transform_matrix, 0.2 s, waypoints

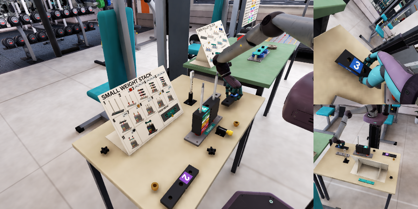R 490 -254 44, -5 12 -99, -99 -13 4, 40, tips 15 19 124, 24 74 125, 6 74 125, -10 41 58, -21 40 53. Base. Camera 46 680 640, 66 -51 -56, -64 -77 -5
matrix: 0.128 -0.990 -0.052 0.490 -0.984 -0.133 0.116 -0.254 -0.121 0.036 -0.992 0.044; gripper: 0.040; thumb: 0.015 0.019 0.124; index: 0.024 0.074 0.125; middle: 0.006 0.074 0.125; ring: -0.010 0.041 0.058; little: -0.021 0.040 0.053
base: 0.000 0.000 0.000

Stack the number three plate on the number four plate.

matrix: 0.128 -0.990 -0.052 0.490 -0.984 -0.133 0.116 -0.254 -0.122 0.036 -0.992 0.054; gripper: 0.025; thumb: 0.019 0.061 0.109; index: 0.022 0.053 0.119; middle: 0.005 0.054 0.118; ring: -0.010 0.041 0.057
